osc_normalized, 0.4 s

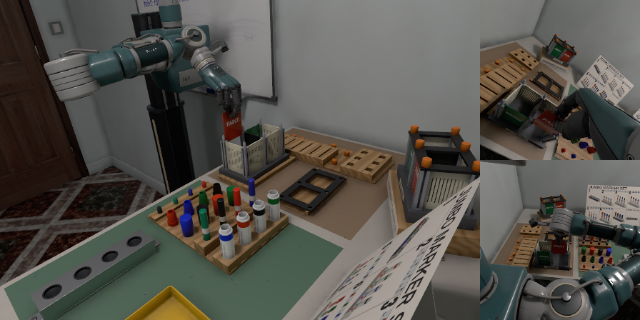R 435 -117 191, 7 2 -100, 100 0 7, 0, tips 15 39 124, 24 53 126, 6 53 125, -10 42 57, -21 41 52. Base. Camera 1071 -715 490, -64 62 -46, 72 69 -8

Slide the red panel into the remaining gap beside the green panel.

[0.002, 0.002, -0.202, 0.000, 0.000, 0.000, 1.00, 0.000, 0.000, 0.000, 0.000, 0.000, 0.000, 0.000, 0.000, 0.000, 0.000, 0.000, 0.000, 0.000, 0.000, 0.000, 0.000, 0.000, 0.000]
